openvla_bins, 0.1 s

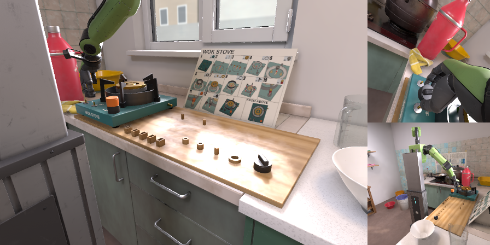R -376 -121 857, -2 91 40, -55 -35 76, 32, tips 15 22 124, 24 69 125, 5 69 125, -10 43 56. Base. Camera 1097, -2 -94 -35

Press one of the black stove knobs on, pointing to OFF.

123 129 134 130 141 127 46 128 128 128 128 128 128 128 128 128 128 128 128 128 128 128
